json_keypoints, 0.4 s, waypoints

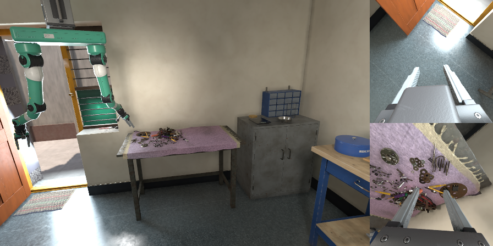R 228 -464 180, 7 -46 -88, 99 16 0, 56. L 310 398 187, 39 12 -91, 27 -96 -2, 56. Base. Camera -1590 181 714, 78 -56 -28, -60 -80 -5
{"right": {"points": [219.5, -408.1, 285.8, 190.8, -469.8, 179.9, 265.9, -457.9, 179.9]}, "left": {"points": [264.0, 383.2, 297.1, 320.5, 361.5, 186.7, 300.0, 434.7, 188.0]}, "base": [0.0, 0.0, 0.000]}

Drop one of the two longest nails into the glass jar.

{"right": {"points": [219.5, -408.4, 182.6, 190.8, -470.1, 76.8, 265.8, -458.2, 76.7]}, "left": {"points": [263.9, 383.0, 194.2, 320.3, 361.3, 83.8, 299.8, 434.5, 85.1]}, "base": [0.2, 0.1, 0.000]}
